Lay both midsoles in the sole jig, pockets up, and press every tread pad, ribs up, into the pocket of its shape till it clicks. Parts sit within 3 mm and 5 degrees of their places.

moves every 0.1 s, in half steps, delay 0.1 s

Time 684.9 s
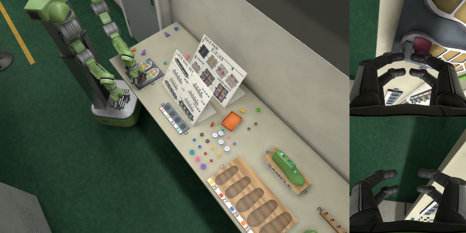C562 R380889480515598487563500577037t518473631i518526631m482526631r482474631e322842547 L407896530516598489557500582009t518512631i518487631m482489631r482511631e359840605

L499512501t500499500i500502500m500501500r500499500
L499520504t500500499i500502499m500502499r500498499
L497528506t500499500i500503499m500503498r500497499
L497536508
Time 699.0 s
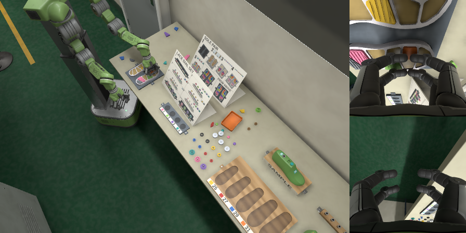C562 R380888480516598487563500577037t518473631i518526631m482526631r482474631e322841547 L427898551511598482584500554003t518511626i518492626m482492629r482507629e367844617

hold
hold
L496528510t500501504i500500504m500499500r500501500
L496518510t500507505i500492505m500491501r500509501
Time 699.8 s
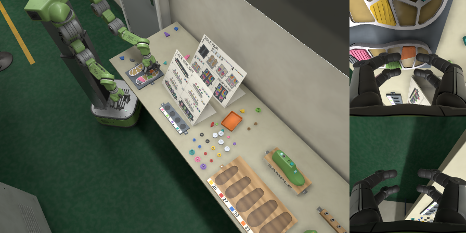C562 R380889480515598487563500577037t518473631i518526631m482526631r482474631e322841547 L427894553510598483584500554036t518526631i518474631m482475631r482525631e366843618

L509470555t500501500i500498500
L519486579t500499499
L526496601500498500500
L530498613
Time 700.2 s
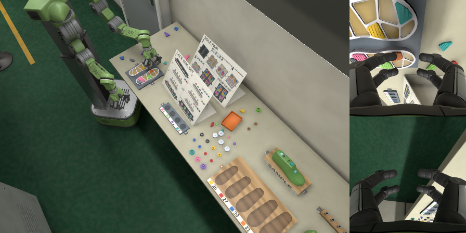C562 R380889480515598487563500577037t518473631i518526631m482526631r482474631e322841547 L430890565511598482584500554040t518528631i518472631m482473631r482528631e365844623

L531500621
L531500623501498501500
L528500623
L530500622501498499500
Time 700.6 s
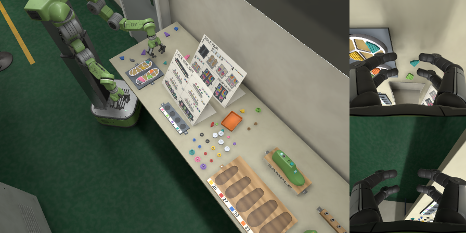C562 R380889480515598487563500577037t518473631i518526631m482526631r482474631e322841547 L437890591510598482584501555040t518528631i518472631m482473631r482528631e363847634

L531500623501498499500
L531500623
Re500502500 L530500622503498500500e511488531
L531500621503496500500e515488530
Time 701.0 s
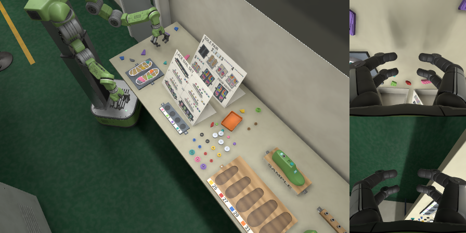C562 R380889480515598487563500577037t518473631i518526631m482526631r482474631e322841547 L443890618511598482583501556040t518528631i518472631m482473631r482528631e363847642

L531502618e521488530
L529506612
L524512596
L518520575501498499500
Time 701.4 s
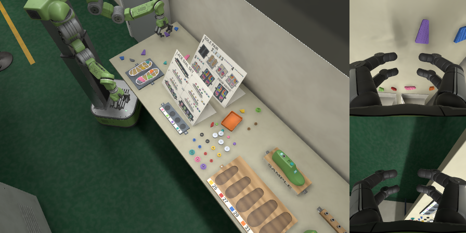C562 R380888480515598487563500577037t518473631i518526631m482526631r482474631e322841547 L450891642511598483582501557040t518528631i518472631m482473631r482528631e367844649

L511526545
L504524521
L499518507
L499510501
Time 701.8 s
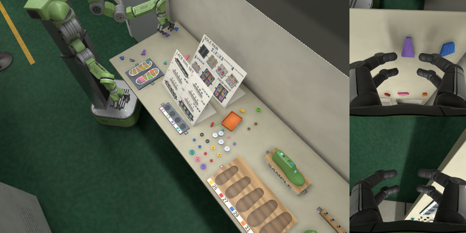C562 R380888481515598487563500577037t518473631i518526631m482526631r482474631e322841547 L452896651511598483582500557040t518528631i518472631m482473631r482528631e369844652

L497506500
hold
hold
hold
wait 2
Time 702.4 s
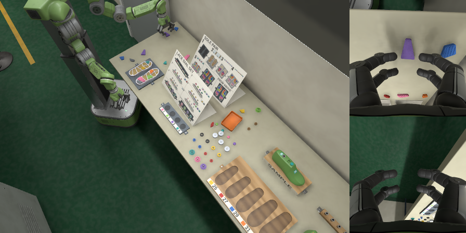C562 R380888480515598487563500577037t518473631i518526631m482526631r482474631e322841547 L452897651512598483582500557040t518528631i518472631m482473631r482528631e369845652

L499498499
hold
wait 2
L499510499500502500500t500495500i500505500m500505500r500495500
L500524497
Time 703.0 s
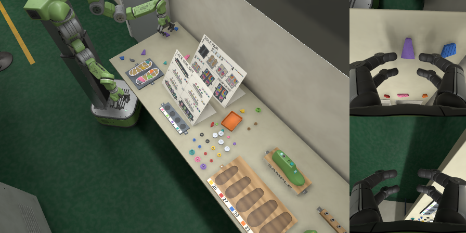C562 R380888480515598487563500577037t518473631i518526631m482526631r482474631e322841547 L452897651512598483582500557040t518528631i518472631m482473631r482528631e369845652

L500528497500502500500t500496500i500505500m500505500r500495500
L499524499t500498500i500505500m500505500r500495500
L499514499t500498500i500505500m500505500r500495500
L497506500500500500500t500498500i500505500m500505500r500495500
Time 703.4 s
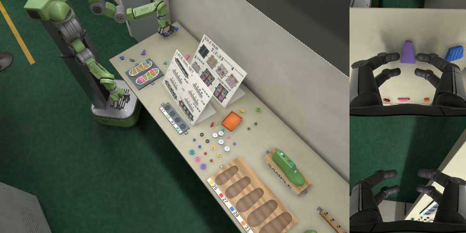C562 R380889480515598487563500577037t518473631i518526631m482526631r482474631e322841547 L453903650511598483583500556029t518523631i518478631m482478631r482522631e369846652

L499502501t500497500i500505500m500505500r500495500
Lt500496500i500505500m500505500r500495500
Lt500496500i500505500m500505500r500495500
Lt500501500i500501500m500505500r500495500
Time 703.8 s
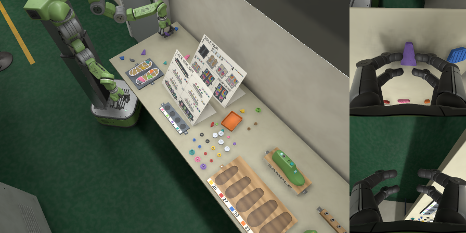C562 R380888480515598487563500577037t518473631i518526631m482526631r482474631e322841547 L453904650511598483583500556021t518520631i518483631m482485631r482516631e369846652

Li500500499m500505500r500495500
Lm500505500r500495500
Lm500505500r500494500
Lm500505500r500494500
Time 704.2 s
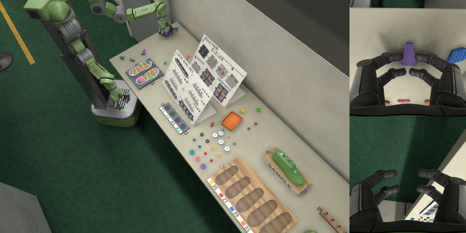C562 R380889480515598487563500577037t518473631i518526631m482526631r482474631e322841547 L453904650511598483583500556021t518521631i518484631m482490631r482510631e369846652

Lt500496499i500502499m500502498r500498498
Lt500494498i500505498m500503497r500497497
Lt500496500i500501500m500503499r500497499
Lt500496499i500504499m500503499r500496499
Li500505498m500504499
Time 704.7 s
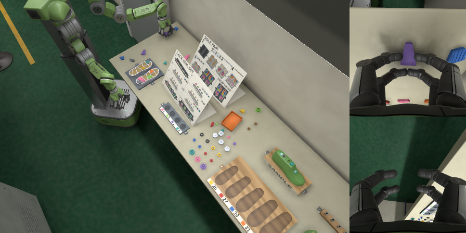C562 R380888480515598487563500577037t518473631i518526631m482526631r482474631e322841547 L453904650511598483583500556020t518519631i518483631m482493631r482506631e369846652

Lt500496498m500504498r500496498
L497498500
L497490500i500505498
L499478499
L493460490
L485448479
